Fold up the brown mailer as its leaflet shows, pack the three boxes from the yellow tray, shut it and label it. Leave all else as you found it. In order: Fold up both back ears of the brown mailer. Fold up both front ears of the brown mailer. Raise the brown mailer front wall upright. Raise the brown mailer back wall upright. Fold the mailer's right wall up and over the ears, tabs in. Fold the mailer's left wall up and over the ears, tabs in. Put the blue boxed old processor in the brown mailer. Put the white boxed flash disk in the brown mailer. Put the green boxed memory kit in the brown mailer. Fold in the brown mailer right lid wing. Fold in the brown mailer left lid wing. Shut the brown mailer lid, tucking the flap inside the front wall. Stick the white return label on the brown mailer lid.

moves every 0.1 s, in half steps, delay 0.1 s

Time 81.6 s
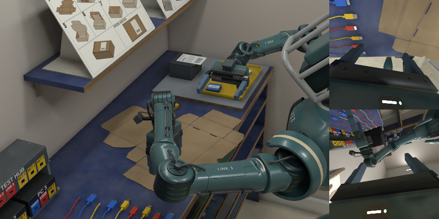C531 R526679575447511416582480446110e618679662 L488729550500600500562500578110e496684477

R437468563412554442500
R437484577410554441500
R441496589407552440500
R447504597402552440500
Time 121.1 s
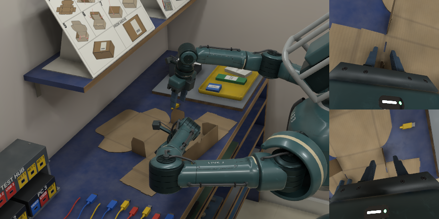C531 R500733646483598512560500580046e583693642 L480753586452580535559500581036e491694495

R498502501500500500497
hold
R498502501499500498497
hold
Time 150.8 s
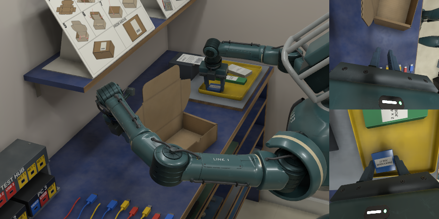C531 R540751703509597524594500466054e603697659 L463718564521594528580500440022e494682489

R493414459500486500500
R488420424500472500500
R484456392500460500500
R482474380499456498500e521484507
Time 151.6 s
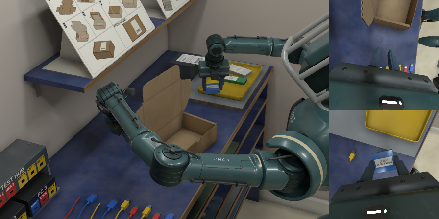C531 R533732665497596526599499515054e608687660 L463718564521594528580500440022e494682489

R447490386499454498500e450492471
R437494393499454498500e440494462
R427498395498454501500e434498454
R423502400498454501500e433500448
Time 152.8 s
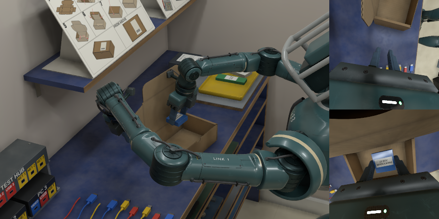C531 R499731615480597516561499580054e579686636 L463718564521594528580500440022e494682489

R500498500
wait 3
R499498503
hold
hold
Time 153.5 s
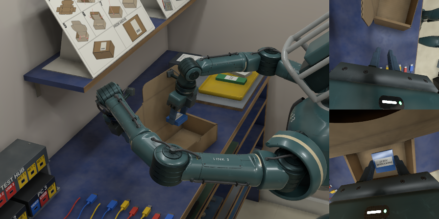C531 R499731616480597516561500579054e579686636 L463718564521594528580500440022e494682489

hold
R491536495
R482570491
R486588494
R494584496
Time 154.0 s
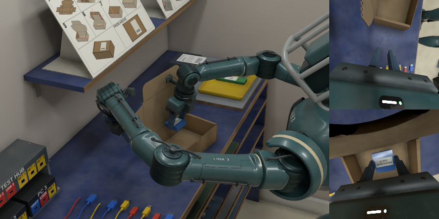C531 R497740614480597516561499579054e577693634 L463718564521594528580500440022e494682489

R498568501
R497546504e500518500
R495526504
R495516504
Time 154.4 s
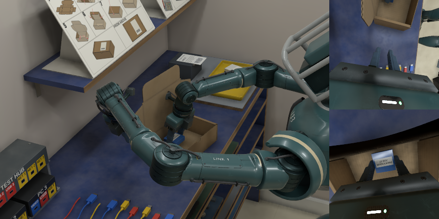C531 R496753615480597516561499579054e576698634 L463718564521594528580500440022e494682489

R497512504
R498510501500500500506
R498510501
hold
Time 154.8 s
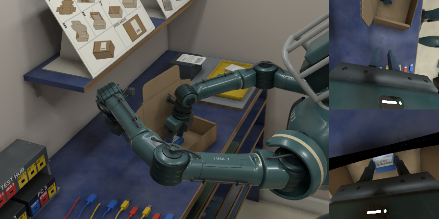C531 R496755615480597516561500579060e576699634 L463718564521594528580500440022e494682489

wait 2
R498504501
R500494500
R504448498
R512398497
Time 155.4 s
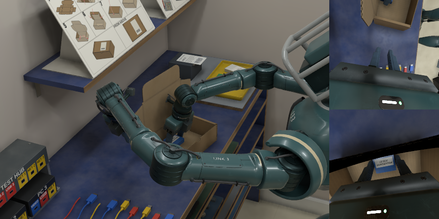C531 R496751615480597516561499579060e576697634 L463718564521594528580500440022e494682489

R530384508e522436523
R552402524499500498503
R573438551
R591468574500502500500
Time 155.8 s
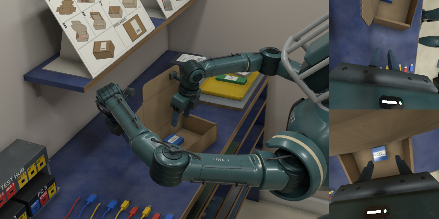C531 R506731620480597516561499579063e584687643 L463718564521594528580500440022e494682489

R601484585500504500500
R602486586e603496575
R601488589499502498500e606496564
R596490594499504498504e606504553
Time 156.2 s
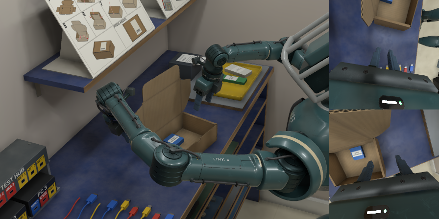C531 R528727638479596517562500578063e606686659 L463718564521594528580500440022e494682489

R586496601e603512544
R579500609e598512533
R568504614500502500500e586512523
R559508618500504500500e578514515
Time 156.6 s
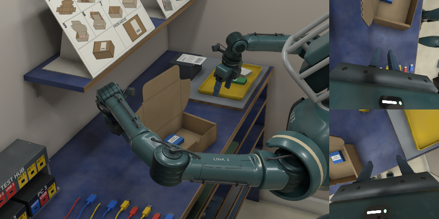C531 R543726658480597516563500577067e623688666 L463718564521594528580500440022e494682489

R554510621e562514510
R550510622502504499503e554510505
R550510622
R550510622
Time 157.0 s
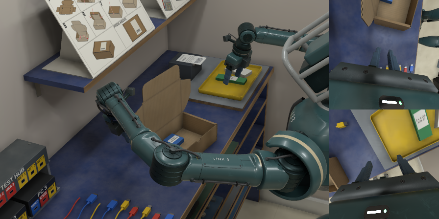C531 R556729687481597517565500576070e640691668 L463718564521594528580500440022e494682489

R550510622500502500500
R550510622500504500503
R550510622502504499500
R548510619e485494501
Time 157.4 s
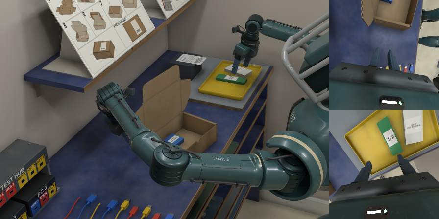C531 R568731713481597517567500574073e642693668 L463718564521594528580500440022e494682489

R546510613502502499500
R543508608
R529508575502502499500
R510502531
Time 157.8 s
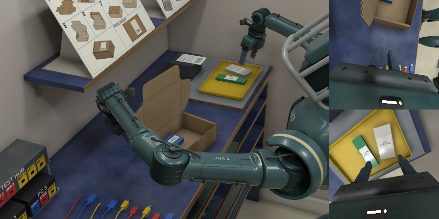C531 R577733735482597517568500573073e634692668 L463718564521594528580500440022e494682489

hold
hold
hold
hold
hold
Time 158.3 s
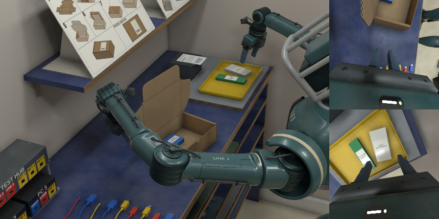C531 R577733735482597518568499573073e634692668 L463718564521594528580500440022e494682489

R479528512505500506500
R463558525508498512500
R465566524508498512500
R478556515
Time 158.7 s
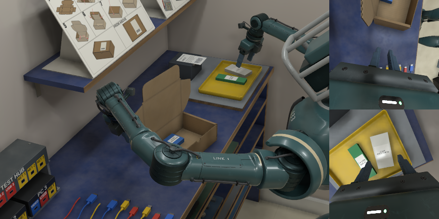C531 R572741739477595521567500574073e631695668 L463718564521594528580500440022e494682489

R489548505504500503500
R495544503
R501526502501500502500
hold
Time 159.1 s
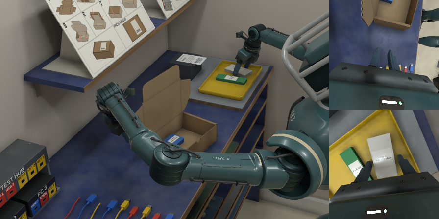C531 R570751740475594523567500574073e630700668 L463718564521594528580500440022e494682489

hold
R499500498500500500497
hold
R500500500500500500497
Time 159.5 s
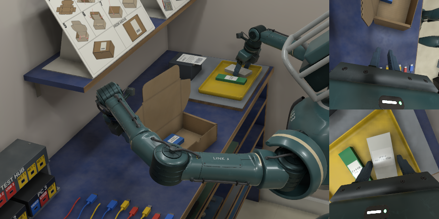C531 R570751740474594523567500574070e631701668 L463718564521594528580500440022e494682489

hold
R500500500500500500497
hold
R500500500500500500497
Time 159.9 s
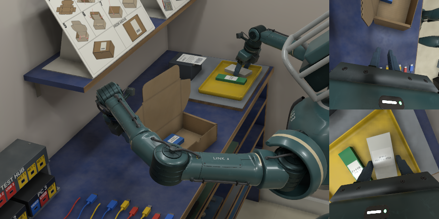C531 R571751740474594523567500574064e631701668 L463718564521594528580500440022e494682489

hold
R500500500500500500497
hold
R500500500500500500497
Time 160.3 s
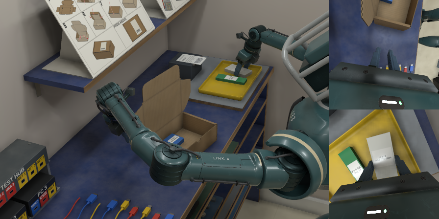C531 R571751740474594523567500574058e631701668 L463718564521594528580500440022e494682489

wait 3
R492454479
R485416454e535462503 Le501500502
R477424420500498500500
R471466394
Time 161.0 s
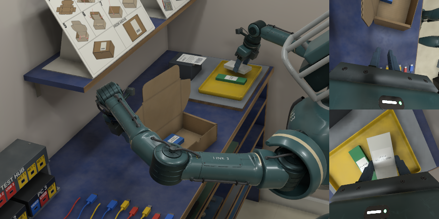C531 R568740733474594524567500574057e637696668 L463718564521594528580500440022e494682489

R464486380
R462488374498498501500
R460486371498496501500
R461486372e496490500
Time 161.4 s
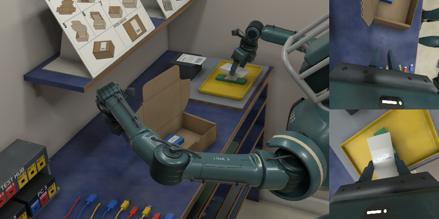C531 R560736708474594523566500575057e644696668 L463718564521594528580500440022e494682489

R461486372e487486500
R461486372497496499500e473486500
R461486372
R460488371
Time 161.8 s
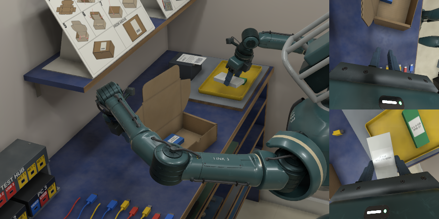C531 R553733684474594522565500576057e641693668 L463718564521594528580500440022e494682489

R457488374500498500500
R454488376500496500500
R448490378e416480483
R441492382e408480475
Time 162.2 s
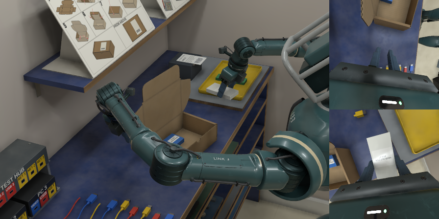C531 R542730653473594522563500577057e624690666 L463718564521594528580500440022e494682489

R433496388500498500500e399484465
R424500392e393488454
R420500394498496501500e395488444
R418500395e400490435
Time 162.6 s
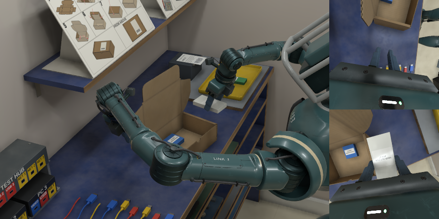C531 R529730632473594522563500578057e606688660 L463718564521594528580500440022e494682489

R417502398e404496426
R416502399500498500500e407494414
R417502398500496500500
R421502400
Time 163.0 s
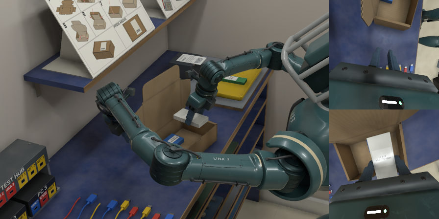C531 R509730607473594521561500579057e580686638 L463718564521594528580500440022e494682489

R449502436
R481500478
hold
hold
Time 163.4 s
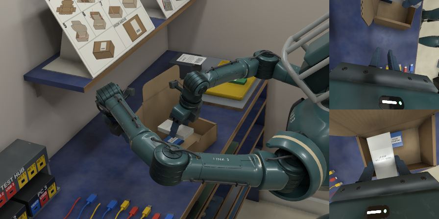C531 R500730596473594521561500579057e574686629 L463718564521594528580500440022e494682489

hold
R487534495
R476570492
R480588492e487542486
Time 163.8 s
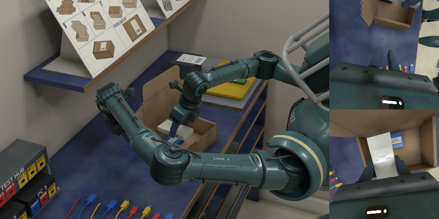C531 R498735596473594520561500580057e573690628 L463718564521594528580500440022e494682489

R494584496e497534499
R500564500e498528501
R500544500
R500530500
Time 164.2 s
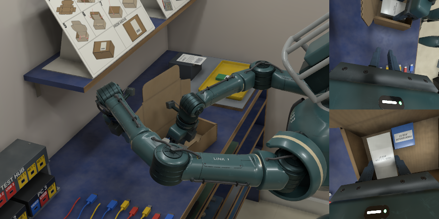C531 R496751595473594521561500580057e572697627 L463718564521594528580500440022e494682489

R500524500500500500506
R500514500
hold
R501504502500500500500
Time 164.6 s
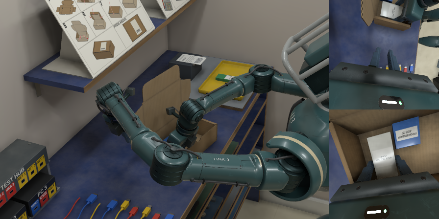C531 R496755595472594521560500580063e572698627 L463718564521594528580500440022e494682489

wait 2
R503494501
R506448499
R512400497
R526386508500498500500
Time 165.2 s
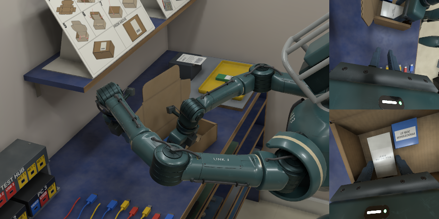C531 R497747595472594521560500580063e573693628 L463718564521594528580500440022e494682489

R540402532e530444539
R554440567499496498500
R568472591
R575490604498496496500 L500500500498500501500
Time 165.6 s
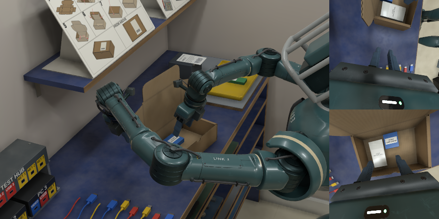C531 R507730604472594520559500581063e583686641 L463718564521594528580500440022e494682489

R574490607498494496500e590504585 L500500500
R574490607498494496500e594500575
R573490605499494498500e598504566
R573492605499496498500e598508555
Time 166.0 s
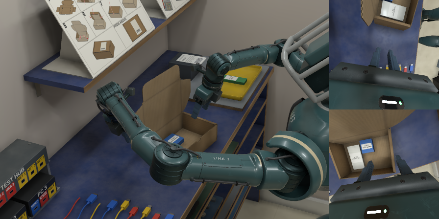C531 R523728627473595518555500583063e603687658 L463718564520594527580500440022e494682489

R572494608500496496497e598512546
R566496610500494496500e593510535
R559500614498494496500e589514528
R554506616499496498500e583514520
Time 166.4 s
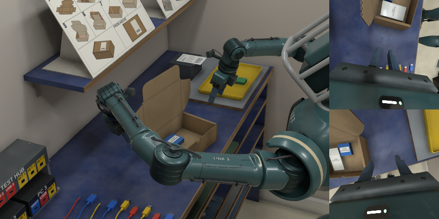C531 R538726650474595516552500586060e624690666 L463718564520594527580500440022e494681489

R550510618499496498500e573514514
R547512620501496497500e557514508
R545514621501494497500e545514505
R543516621499494498500e537510502
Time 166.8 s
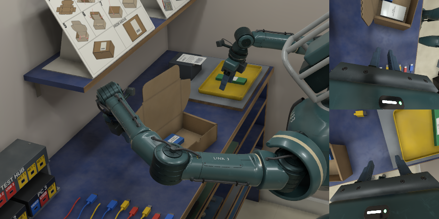C531 R549729675475596514549500587060e637693668 L463718564520594527580500440022e494682489

R543514621499496498500
R544514619501496497500
R544514619501494497497
R544516619501494497500
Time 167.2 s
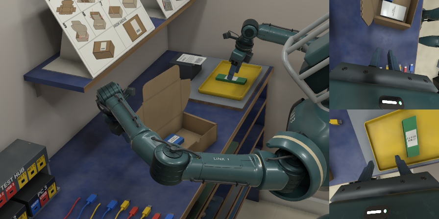C531 R559732701476596512545501589060e640694668 L463718564520594527580500440022e494682489

R540514612
R524508568502498499500
R508502525
hold
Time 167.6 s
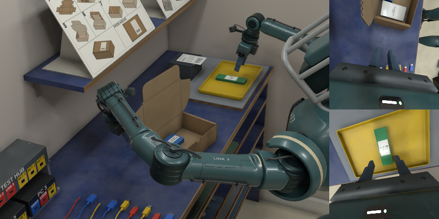C531 R566734720476597511543501590057e637695668 L463718564520594527580500440022e494682489

R497500499
hold
hold
R483528506e482500500
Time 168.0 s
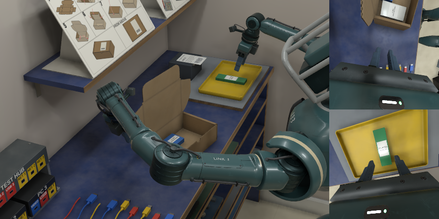C531 R566734720476597511543500590057e637695668 L463718564520594527580500440022e494682489

R467554514
R469560515
R482552509
R493544503
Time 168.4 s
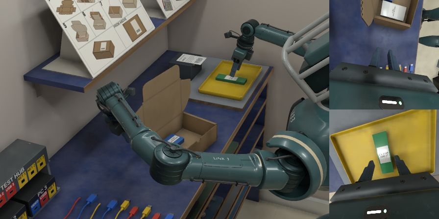C531 R561745722477597511543500590057e630698668 L463718564520594527580500440022e494682489

R496538502
R498522501
R500508500
hold
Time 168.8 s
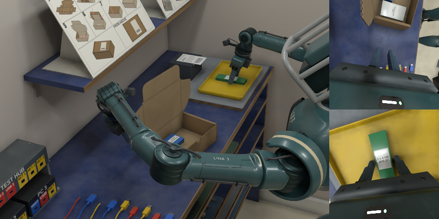C531 R560751723476597511543500590057e630701668 L463718564520594527580500440022e494682489

R500500500500500500497
hold
R500500500500500500497
hold
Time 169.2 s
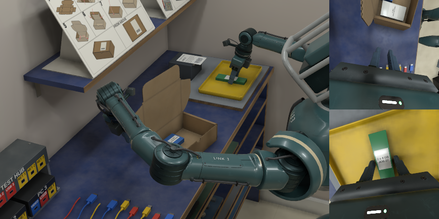C531 R560751723476597511543500590054e630701668 L463718564520594527580500440022e494682489

R500498500500500500497
hold
R500500500500500500497
hold
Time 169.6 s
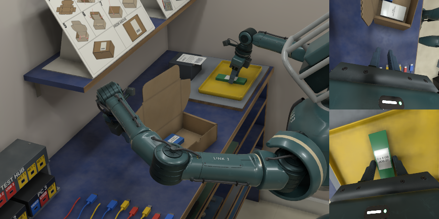C531 R560751723476597511543500590046e630701668 L463718564520594527580500440022e494682489

R500500500500500500497
hold
R500500500500500500497
hold
hold
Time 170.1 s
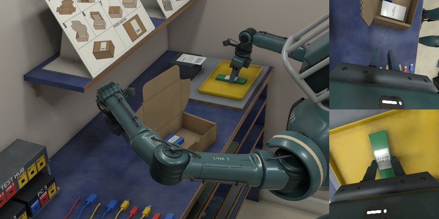C531 R560751723476597511543500590041e630701668 L463718564520594527580500440022e494682489

R500500500500500500497
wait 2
R496456482
R489416459500502500500
R481424423500504500500
R473462393498506501500e532484502
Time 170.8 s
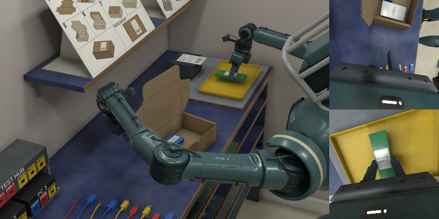C531 R559740717476596512544500590041e634697668 L463718564520594527580500440022e494682489

R469480380498506501500
R469484375499506498500
R467484376499506498500
R465484377498506501500
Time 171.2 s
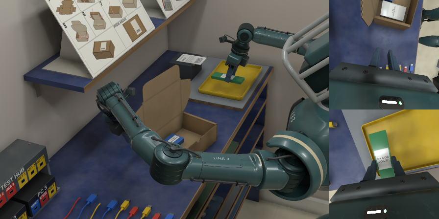C531 R552735691477597513548499588041e636695668 L463718564520594527580500440022e494681489

R467484376498506501500e474488497
R467484376498506501500e462480494
R463486378497506499500
R458488380497506499500
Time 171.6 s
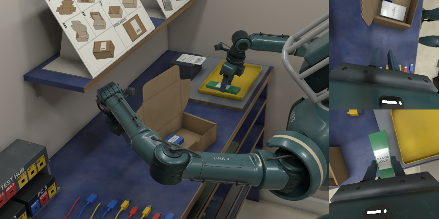C531 R544732665477596514552500585041e628692667 L463718564520594527580500440022e494682489

R449490385500506500500
R440492389500508500500
R432496395498508501500e403482460
R425500399498506501500
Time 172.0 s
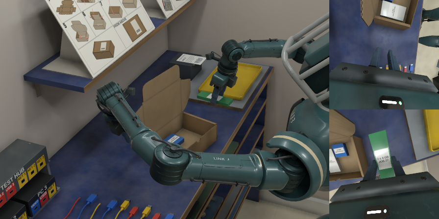C531 R532730640479596515557500582041e609689661 L463718564520594527580500440022e494682489

R419504401500506500500
R423504410500506500500
R453502445
R484500481
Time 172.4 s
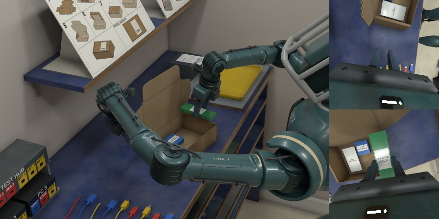C531 R516730620480597516560499580041e591688649 L463718564520594527580500440022e494682489

hold
hold
R501500502
hold
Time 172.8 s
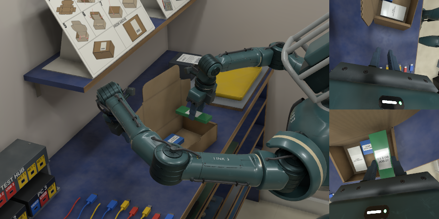C531 R515730620479597516560500580041e591688649 L463718564520594527580500440022e494682489

hold
hold
R493534490
R488570484e488530494
R489588487e492536497
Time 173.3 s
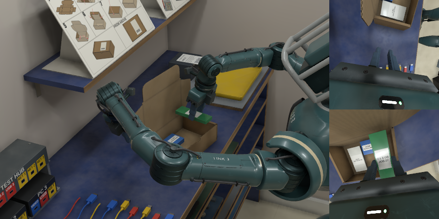C531 R515735618479597516560500580041e589691648 L463718564520594527580500440022e494682489

R496584495
R498568501
R495546504
R492526506
